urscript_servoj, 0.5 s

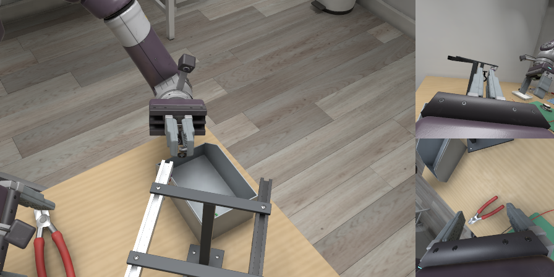R joints 17 26 10 100 36 43 122, 495 -229 934, 22 35 -91, 28 -92 -29, 94. L joints -4 62 25 58 -54 -92 -147, 634 -29 979, 41 -84 36, -91 -42 6, 12. Torso joints 636. Camera 784 -414 1481, -18 62 -76, 94 33 5
servoj([0.2981, 0.4504, 0.1764, 1.7521, 0.6255, 0.7504, 2.1355]) # right
rq_move(0) # right
servoj([-0.0638, 1.0852, 0.4418, 1.0182, -0.9448, -1.6052, -2.5657]) # left
rq_move(221) # left
set_torso([0.636])

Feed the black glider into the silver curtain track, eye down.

servoj([0.2988, 0.4500, 0.1762, 1.7526, 0.6248, 0.7518, 2.1357]) # right
servoj([-0.1030, 1.3896, 0.2566, 0.6814, -1.0228, -1.7068, -2.3893]) # left
rq_move(236) # left
